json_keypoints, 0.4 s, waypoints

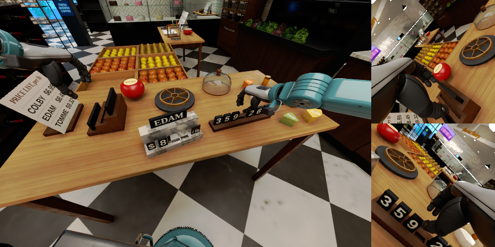R 611 -168 113, 23 12 -96, 84 47 26, 22, tips 15 28 124, 21 65 126, 4 65 125. L 457 370 253, 19 5 -98, -98 -6 -19, 54, tips 15 -12 124, 21 -81 126, 4 -82 125. Base. Camera 174 11 445, 68 10 -73, 14 -99 0
{"right": {"points": [582.9, -182.0, 229.3, 593.3, -177.5, 108.0, 628.7, -157.9, 119.0], "thumb": [14.9, 28.4, 124.5], "index": [21.2, 65.4, 125.5], "middle": [3.8, 65.2, 125.5]}, "left": {"points": [434.3, 364.7, 370.8, 421.1, 368.0, 246.0, 493.7, 372.2, 260.4], "thumb": [14.8, -12.4, 124.5], "index": [20.7, -81.3, 125.7], "middle": [3.8, -81.6, 125.3]}, "base": [0.0, 0.0, 0.000]}

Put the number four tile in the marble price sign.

{"right": {"points": [668.5, -325.9, 215.2, 680.1, -321.1, 94.0, 716.6, -303.1, 105.6], "thumb": [15.0, 27.9, 124.5], "index": [21.1, 64.9, 125.5], "middle": [3.8, 65.3, 125.4]}, "left": {"points": [434.4, 364.6, 371.4, 421.2, 368.0, 246.5, 494.0, 372.2, 261.1], "thumb": [14.8, -12.1, 124.5], "index": [20.7, -81.5, 125.7], "middle": [3.8, -81.7, 125.3]}, "base": [0.1, 0.0, 0.000]}
